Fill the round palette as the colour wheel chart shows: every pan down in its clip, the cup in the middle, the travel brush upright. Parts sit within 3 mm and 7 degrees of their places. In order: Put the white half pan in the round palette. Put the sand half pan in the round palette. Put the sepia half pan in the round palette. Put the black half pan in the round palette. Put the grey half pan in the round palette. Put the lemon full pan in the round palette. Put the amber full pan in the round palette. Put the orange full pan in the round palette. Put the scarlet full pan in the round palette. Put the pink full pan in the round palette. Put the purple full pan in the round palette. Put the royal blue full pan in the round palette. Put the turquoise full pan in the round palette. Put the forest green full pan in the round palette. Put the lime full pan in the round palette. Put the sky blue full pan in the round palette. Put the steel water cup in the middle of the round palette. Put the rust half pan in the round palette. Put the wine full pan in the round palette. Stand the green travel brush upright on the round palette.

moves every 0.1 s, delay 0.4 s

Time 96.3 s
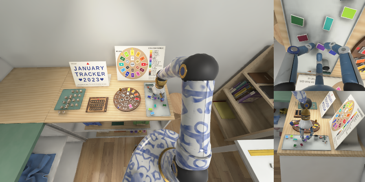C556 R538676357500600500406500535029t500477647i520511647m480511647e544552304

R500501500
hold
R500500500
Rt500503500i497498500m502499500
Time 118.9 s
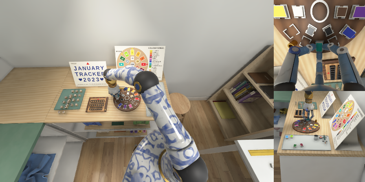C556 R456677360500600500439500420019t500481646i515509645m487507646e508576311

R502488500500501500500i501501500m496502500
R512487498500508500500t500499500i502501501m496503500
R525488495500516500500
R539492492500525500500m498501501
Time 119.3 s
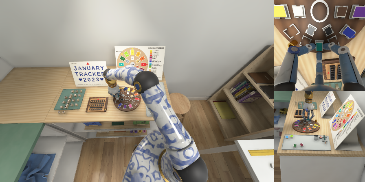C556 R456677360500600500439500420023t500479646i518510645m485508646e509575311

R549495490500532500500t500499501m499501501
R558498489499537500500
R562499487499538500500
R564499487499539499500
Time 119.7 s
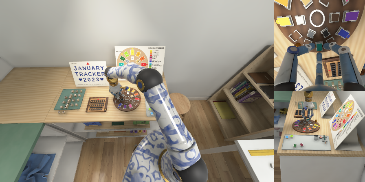C556 R461672359500600500431500428028t500478646i519511646m481511646e512570309

R564499487499539499500e519478485
R564500487499539499500e518481486
R564500487499539499500e519484488
R565500487499539500500e520486490
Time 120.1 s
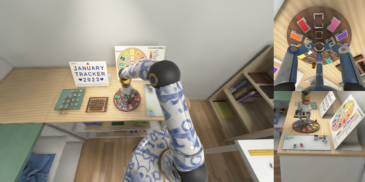C556 R484671355499600501405499470030t500477647i519511646m480512647e522557304

R564500488500539500500e520488491
R564500488500539499500
R563500488499538499500
R555502489499534499500
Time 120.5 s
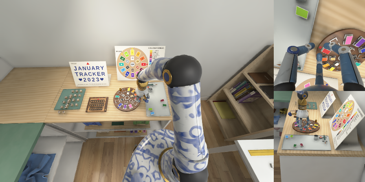C556 R510671350500600500403500526030t500477647i519511646m480512647e531549298

R544504491499528499500
R530508493500520499500
R519510496500513500500
R510508498500507500500
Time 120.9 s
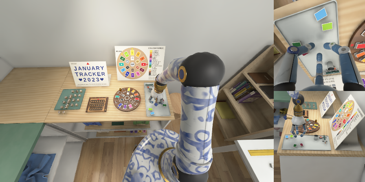C556 R537672345499600500432499574030t500477647i519511646m480512647e540544295

R503504500
R500502500
R500501500
hold
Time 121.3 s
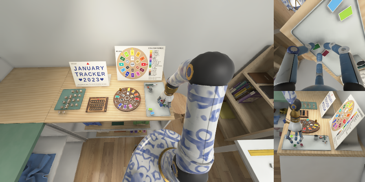C556 R551675342499600500459500591030t500477647i519511646m480512647e544545296

R500500500
hold
hold
R500505500
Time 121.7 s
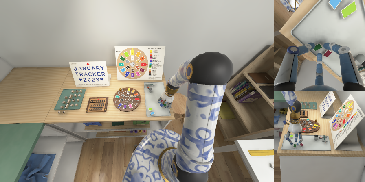C556 R552676342500600500461500592030t500477647i519511646m480512647e545546297

R501509500500499500500
R501510500
R500507500
hold
R500501500
hold
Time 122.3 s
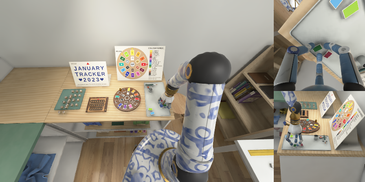C556 R552678342500600500460500592030t500477647i519511646m480512647e545547298

hold
Rt500504500i498499501m503498500
Rt500506500i496498501m505497500
Rt500506500i496498500
Rt500505500i495497500m505497500
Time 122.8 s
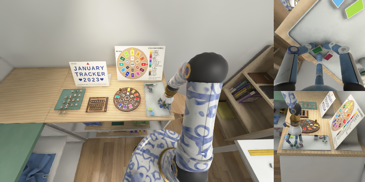C556 R552680342500600500460500592030t500477647i519511646m480512647e545548300

Rt500503498i495498498m504497498
Rt500506496i492496495m508494495
R500499500t500507496i493496495m509494494
R500493500t500505498i496498498m507495496
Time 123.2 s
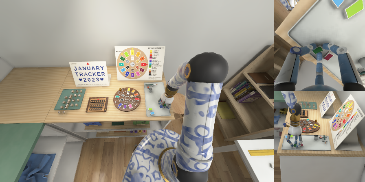C556 R552680342500600500460500592021t500482647i516509647m484510647e545548300

R499486500t500504498i498499499m505496497
R491481503500502500500
R481481506500504500500
R467486511500507499500m505495497
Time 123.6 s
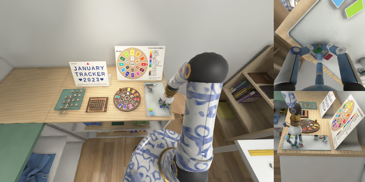C556 R552680342500600500460500592017t500483646i513507645m485510646e545548300

R455492515500509499500
R446497517499510500500
R441499519500510501500t500505498i496498499m506494497
R439500520500510500500t500506498i495498498m507493496
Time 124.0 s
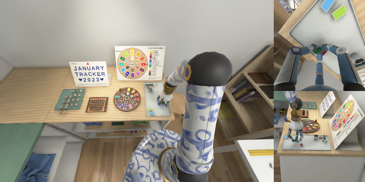C556 R547672344500600500464500593018t500483646i513507645m485510646e543545295

R439500519500510500500e463516505
R439500519501510500500
R438500519501510500500
R439501520501510501500t500507497
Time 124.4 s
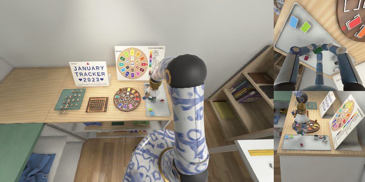C556 R524671351500600500477500597018t500483646i513507645m485509646e530547296

R440501520501510501500
R439500520501510500500
R440500520501510500500
R448501517501509501500
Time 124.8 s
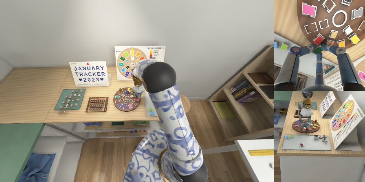C556 R498671359501600499492501600017t500483646i513507645m485509646e515555298

R458502514501507501500
R469504510501505501500
R479506508501504501500
R490506505
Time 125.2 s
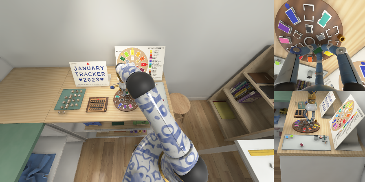C556 R473671367501600499506500600017t500483646i513508645m485509646e503567301

R497505502t500506498i498498499m506494497
R500505500t500505498i500499500m505494497
R501504500
R501502500
